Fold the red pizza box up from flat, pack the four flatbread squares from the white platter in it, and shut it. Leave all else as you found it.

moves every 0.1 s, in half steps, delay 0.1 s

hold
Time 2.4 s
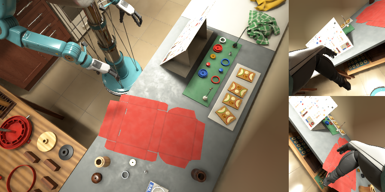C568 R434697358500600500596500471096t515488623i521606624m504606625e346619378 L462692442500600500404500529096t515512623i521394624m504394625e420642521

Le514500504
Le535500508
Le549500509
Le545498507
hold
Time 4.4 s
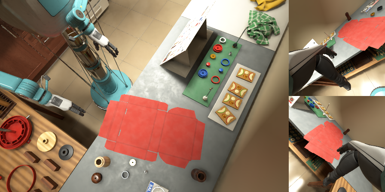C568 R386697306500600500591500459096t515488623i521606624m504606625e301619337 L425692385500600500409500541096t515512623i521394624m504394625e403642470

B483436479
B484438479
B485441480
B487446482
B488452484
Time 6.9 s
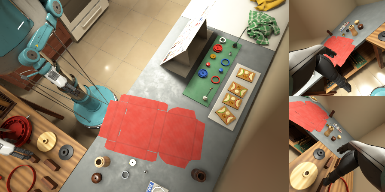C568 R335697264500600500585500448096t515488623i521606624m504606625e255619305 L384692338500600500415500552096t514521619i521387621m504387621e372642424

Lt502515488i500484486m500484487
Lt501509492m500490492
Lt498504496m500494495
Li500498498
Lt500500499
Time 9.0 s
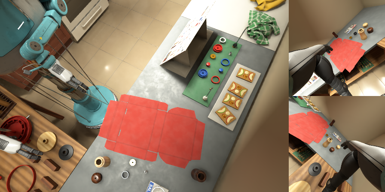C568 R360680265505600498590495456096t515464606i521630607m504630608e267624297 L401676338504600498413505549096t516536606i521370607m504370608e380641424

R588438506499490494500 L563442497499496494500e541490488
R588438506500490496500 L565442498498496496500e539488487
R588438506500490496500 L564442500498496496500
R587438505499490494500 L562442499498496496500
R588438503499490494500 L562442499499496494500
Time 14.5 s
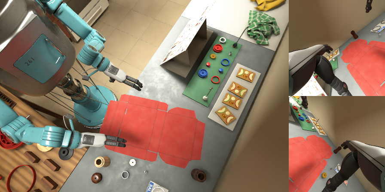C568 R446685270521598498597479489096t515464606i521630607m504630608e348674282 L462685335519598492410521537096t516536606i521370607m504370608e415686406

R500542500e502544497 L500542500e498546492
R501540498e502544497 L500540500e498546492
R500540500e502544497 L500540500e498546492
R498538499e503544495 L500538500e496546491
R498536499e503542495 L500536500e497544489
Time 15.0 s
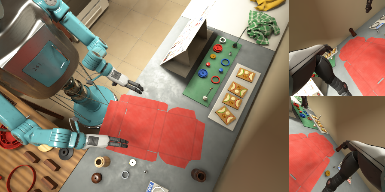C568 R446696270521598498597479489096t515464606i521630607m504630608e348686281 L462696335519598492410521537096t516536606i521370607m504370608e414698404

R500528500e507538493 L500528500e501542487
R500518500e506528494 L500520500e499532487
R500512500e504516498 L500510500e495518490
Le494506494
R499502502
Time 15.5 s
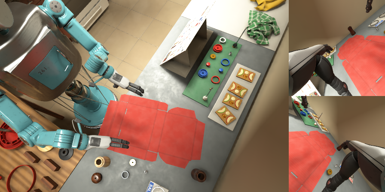C568 R445700270521598498597479489096t515464606i521630607m504630608e349692280 L462700335519598492410521537096t516536606i521370607m504370608e414705401

hold
hold
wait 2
Le523490517
Le553474536
Le570460546
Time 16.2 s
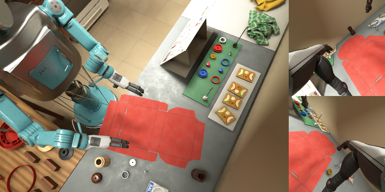C568 R445700270521598498597479489096t515464606i521630607m504630608e349692280 L462700335519598492410521537096t516536606i521370607m504370608e418703405

Le570450546
Le566442542
Le561436538
L500500500e557432533
Le551428528
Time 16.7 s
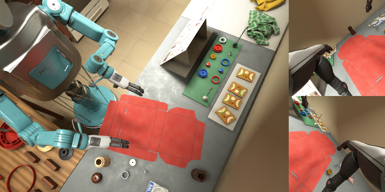C568 R445701270521598498597479489096t515464606i521630607m504630608e349692280 L462700335520598492410521537096t516536606i521370607m504370608e435688416

Le544424523
Le538420519
Le532418513
Le527416510
Le521414504
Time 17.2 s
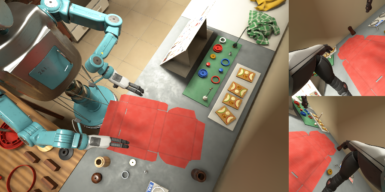C568 R445700270521598498597479489096t515464606i521630607m504630608e349692280 L462700336520598492410521537096t516536606i521370607m504370608e445667420

L500500500e514412500
Le509412496
Le502412489
Le497420486
hold
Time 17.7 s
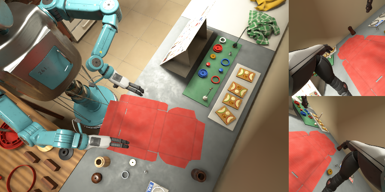C568 R445700270521598498597479489096t515464606i521630607m504630608e349692280 L462700335519598492410521537096t516536606i521370607m504370608e447644419

hold
hold
hold
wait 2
Re489484476
Re481468455
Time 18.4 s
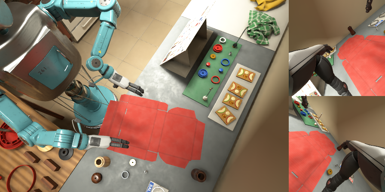C568 R445701270521598498597479489096t515464606i521630607m504630608e348691278 L462700335519598492410521537096t516536606i521370607m504370608e447643419

Re476456447 L500500500
R500500500500500500500e478452453
Re482448458
Re484448462
Re485448467
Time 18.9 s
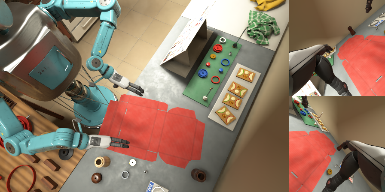C568 R446700270521598497597479489096t515464606i521630607m504630608e343679266 L462700336519598492410521537096t516536606i521370607m504370608e447643419

Re488446471
Re490444475
Re492444479
Re496442483
Re497442486
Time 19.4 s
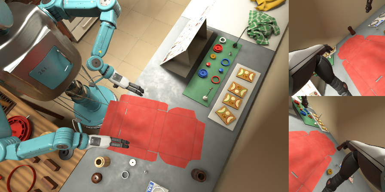C568 R446701270521598497597479489096t515464606i521630607m504630608e341664260 L462700336519598492410521537096t516536606i521370607m504370608e447643419

Re499442490
Re500444493
Re502444497
Re509444501
Re505444503
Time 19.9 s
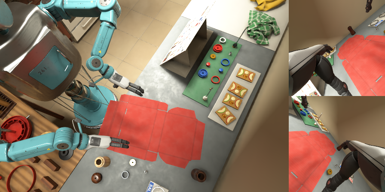C568 R446700270521598497597479489096t515464606i521630607m504630608e341649259 L462701335519598492410521537096t516536606i521370607m504370608e447643419

hold
hold
hold
hold
R500504500 L500502500
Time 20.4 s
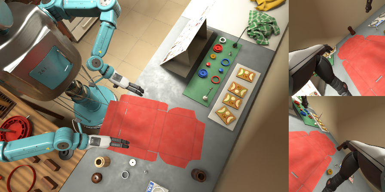C568 R446700270521598498597479489096t515464606i521630607m504630608e342645259 L462700335519598492410521537096t516536606i521370607m504370608e447643419

R500514500e498530496 L500512500e503540502
R500528500e495568492 L500528500e507586507
R501544498e496592491 L502544501e507614507
R501552498502500501500e497598493 L503554499e505620503
R500554500e499592494 L501554498500500500500e503612499
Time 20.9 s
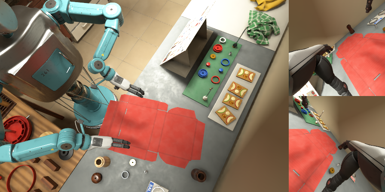C568 R446709270520598498597480489096t515464606i521630607m504630608e341662258 L462709335519598492410521537096t516536606i521370607m504370608e448664420

R500550500e500584496 L500550500e501600498
R500544500e500574496 L500544500e500588496
R501542498e500570496 L500542500e500584496
R500542500e502570497 L500542500e500584493
R500542500e502572497 L500542500e498588492
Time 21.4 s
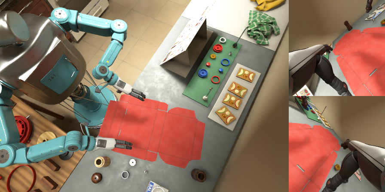C568 R446722270520598498597480489096t515464606i521630607m504630608e341682256 L462721335519598492410520537096t516536606i521370607m504370608e448688420

R500538500e504576498 L500540500e495592490
R500532500e504576498 L498532499e492592486
R499520502498500499500e504564500 L498520499e489582484
R499504502e502538504 L499506502e487554487
Re502514504
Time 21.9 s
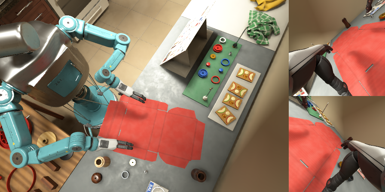C568 R446728270521598498597479489096t515464606i521630607m504630608e342699256 L462728335519598492410520538096t516536606i521370607m504370608e446709417

hold
hold
hold
hold
L500500500e510478504
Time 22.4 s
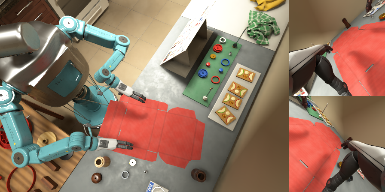C568 R445728270521598498597479489096t515464606i521630607m504630608e342699256 L462728336519598492410521537096t516536606i521370607m504370608e446710417

Le521450508
Le527432510
R500502500 L500500500500500500500e526428507
Le521428504
L500500500e517426503
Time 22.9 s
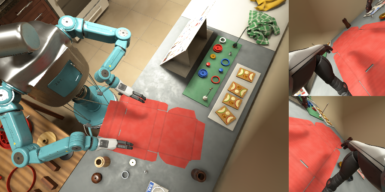C568 R445728270521598498597479489096t515464606i521630607m504630608e342699256 L462728335520598492410521537096t516536606i521370607m504370608e452694419

Le512424500
Le508424495
Le504426493
Le501436491
hold
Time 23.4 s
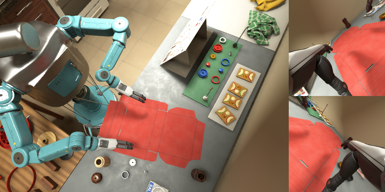C568 R445728270521598498597479489096t515464606i521630607m504630608e342699256 L462728336519598492410521537096t516536606i521370607m504370608e454675418

hold
hold
hold
Re499488497
Re496468491
Re497452486
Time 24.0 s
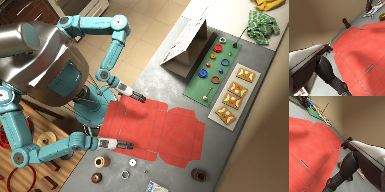C568 R446728270521598498597479489096t515464606i521630607m504630608e342696255 L462728336519598492410521537096t516536606i521370607m504370608e454673418

Re497448486
Re500448488
Re501448491
Re503450495
Re504450498
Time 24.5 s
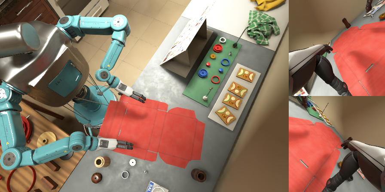C568 R445728270521598497597479489096t515464606i521630607m504630608e342683253 L462728336519598492410521537096t516536606i521370607m504370608e454673418

Re503450499
Re506448502
Re505454503
hold
hold
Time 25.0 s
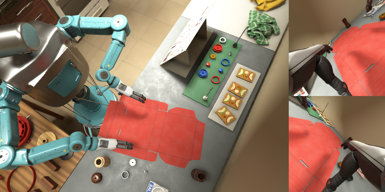C568 R446728270521598498597479489096t515464606i521630607m504630608e343672253 L462728336519598492410521537096t516536606i521370607m504370608e454673418

hold
hold
R529508492 L529508492
R559516485 L559516485
R583518481 L583520481e500506496
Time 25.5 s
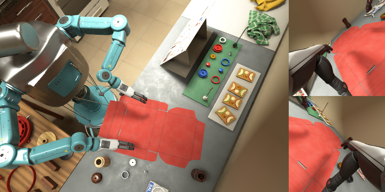C568 R451730269521598498597479489096t515464606i521630607m504630608e348673255 L468730334519598492410521537096t516536606i521370607m504370608e454675418

R588518480 L588518480e500506493
R584528479500500500500 L584528479e499516487
R570542483 L570542483e497526482
R537554490 L536554492e497530486
R507556497 L506554499e497530493
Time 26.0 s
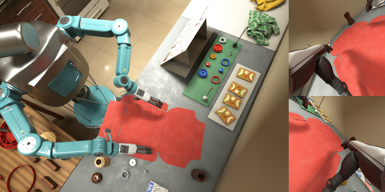C568 R470739265520598498597480489096t515464606i521630607m504630608e366681267 L486739330519598493409520537096t516536606i521370607m504370608e453679414

R493544500 L492544502e498524496
R496532500 L494534501
R500518500 L500518500
L500510500500498500500
hold
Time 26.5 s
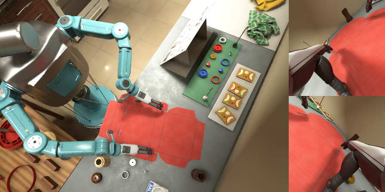C568 R469745265520598498597480489096t514463606i521630607m504630608e366684268 L486745330519598492409520537096t515537605i521370607m504370608e453683414

R501510498 Lt500499502
hold
Rt501501501
R491508504499502497500 L495508504499504497500
R474508512499506497500 L489508507499508497500
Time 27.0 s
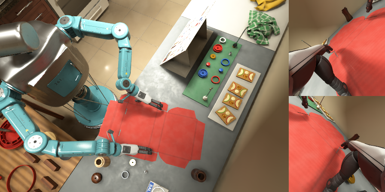C568 R468745265519598498597480489096t514464606i521630607m504630608e366683267 L485745330518598492409519538096t515537606i521370607m504370608e453682414

R453510522501512498500t502500501 L480508513499512497500t500499501
R438510532501518498500t503500501 L474508519499516497500
R428508535499520497500e446500461 L470506521499520497500
R426506539499520497500t504501501 L470506521499520497500
R426506539499522497500t505501501 L468504520499520497500
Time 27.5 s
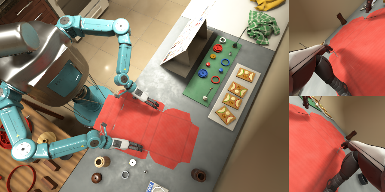C568 R453745273518598495595481475096t514464606i521630607m504630608e354681258 L479745334516598490416519550096t515536606i521370607m504370608e454682422

R426506539499522497500 L468504520499520497500e501494536
R430504536499520497500 L471504520499518497500e500494533
R440504531499516497500 L476504516499516497500e499498528
R459504519499512497500 L484504511498510499500e499502521
R480504509 Lt501499501
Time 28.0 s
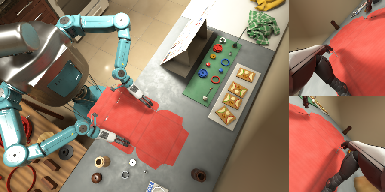C568 R437745281518598492590480461096t516464606i521630607m504630608e346683255 L472745338515598487424520562096t514536606i521370607m504370608e454680429

L496504502498502499500
R499506502 Lt501499500
Rt501500500
R499500502t500502503i500497503m500497503 L500500500t501497503i500503503m500503503
R503470502t499508507i500491507m500492507 L498472499501504498500t501496505i500505505m500505505
R503440502t499512509i500487510m500488510 L493446496503510499500t500496505
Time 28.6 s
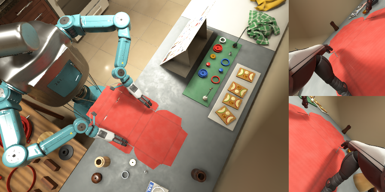C568 R436744281518598492590481461096t516465608i521629608m504629609e346683255 L472744338515598487425520563096t515535607i521372608m504371609e454679430

R477440495509502489500t499511508i500487509m500488509 L478460482503522502500t500497503i500505504m500505504
R447462490521500478500t500508505i500489508m500488508 L464494468507532504500t500497502i500504503e501480479
R432484488528500475500t500505503i500489507m500488507e392512470 L459510460508536505500t500497502e500484469
R435494490529500473500t500503502i500490506m500490506e394514481 L461506461508536505500t500497502i500504502m500502501
R440498493528502475500t500504502i500494503m500495503 L462506467508536505500t500501500i500501500m500501501
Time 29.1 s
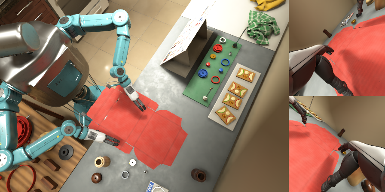C568 R425733280535593508585472456096t515479618i521609623m504609624e326682249 L463739331509599490445513582096t515529613i521379614m504377614e454674426

R440496493527502477500t500505503i500496502m500497502 L464504468508536505500t500499501i500503502m500501501
R434492492528500475500t500508504i500498501 L465504466508536505500t500492504i500506503m500504501
R435496490529500473500t500505502i500495502m500496501 L460502466508536505500t500499500i500499499m500501500
R463522479524502477500t500501501i500501500m500499500 L457500463508536505500i500497498m500499499
R493546470515502484500t500503501i500499500 L460504463508534505500e492488452
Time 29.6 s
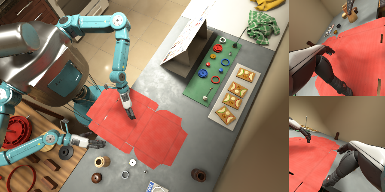C568 R412732278553580527578466448096t515487622i521602625m504605626e301686250 L454740323502600496471505596096t515525615i521382615m504380615e453670416

R505540477508500491500t500512503i500495501m500496500 L475526475505524503500m500498500e495504464
Rt500502501i500502499m500501499 L494546491502512501500i500499500e498520485
R500500500 L501548503497504501500
R500500500m500503500 L502536504494500498500
L501522503
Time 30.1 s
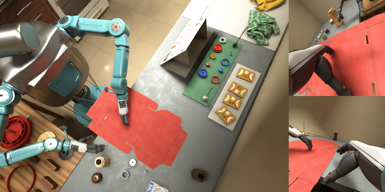C568 R412737275558575531576464446096t515489623i521604624m504605625e300689251 L450747319500600497486503599096t514529613i521378614m504377615e452673411

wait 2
Lt503499500
Lt503499501
Lt504499501
Lm500501501
R504500498
hold
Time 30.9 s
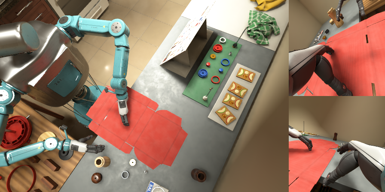C568 R412738275558575531576464446096t515488623i521605624m504606626e300689251 L450747318501600497486503599096t514529613i521378614m504377615e452673411

R503502499 Lt504499501
Lt504498501
hold
hold
R508532505508496491500 L501522506t502499500i500501500
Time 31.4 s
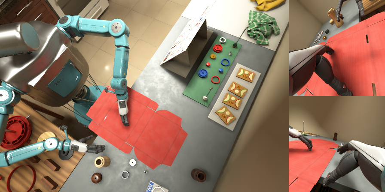C568 R412738275558575531576464446096t515488623i521605624m504606626e300689251 L450747318501600497486503599096t515530612i521378614m504378615e452673411

R518562513518488483500 L501524506t501497503i500503502m500502501
R524554529518480486500 Lt501493505i500506503m500503501
R531516541513478491500 Lt501487507i500509504m500505502
R524476529 Lt501485507i500508503
R510452511502498501500 Lt501487507i500505502
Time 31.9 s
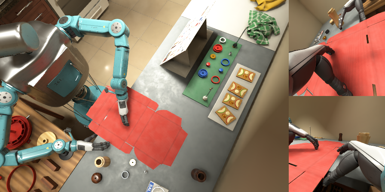C568 R417745282559565547579462452096t513488623i521605624m504606626e304700253 L450747318501600497486503599096t514530613i521383616m504378615e452673411

R506442506502502501500 Lt501490505i500503501m500504501
R514446509503502499500t505502501 Lt501492504i500501500m500503501
R524456522492506505500t506502501e536456485 Lt501495503i500499500m500502501
R530466538480512513500t507503502 Lt501496502i500498499m500501501
R534476543471514520500t508504502 Lt501497501
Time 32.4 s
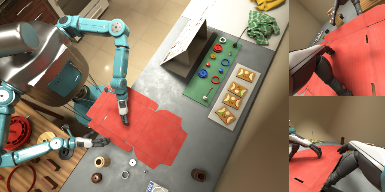C568 R421732286560568543579462452096t511485622i521605624m504606626e311689249 L449747319501600498486502599096t514528613i521382616m504378614e452673411

R536488544469514523500t509506503 Lt501498501i500498499m500501501
R533500542470514521500t510507503 Lt501499501
R528510539472514518500t509508503 Lt502500500m500501501
R521514530480512513500t508509503 Li500499499
R518516521485510509500t508509503e560498514 Lt501500500
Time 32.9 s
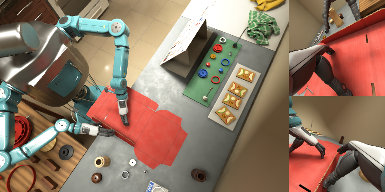C568 R427731295550585518580463453096t515486622i521605624m504606626e332685250 L449747319501600498486502599096t514528613i521380615m504378614e452673411

R513514513489508507500 Li500499500
R508512510492506505500 Lt501499501
R503510499495506504500 Lt501497502i500502501m500501501
R495504490498506503500 Li500502501
R485494474498510503500
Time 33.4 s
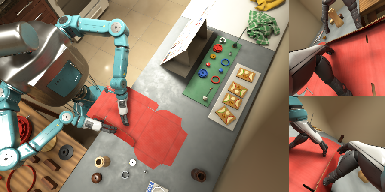C568 R428732297545589509580464452096t516490624i521605624m504606626e337683251 L449747318501600497486503599096t514529613i521380615m504378615e452673411

R477486462498514506500 Lt501498502i500499500
R467490455494522513500t502502501e483478494
R458500455488528519500t500501500e495478497 Lt501498501
R450506459486532522500t499499500e506484502
R444510469485532524500t497497499e516490505 Lt501499500
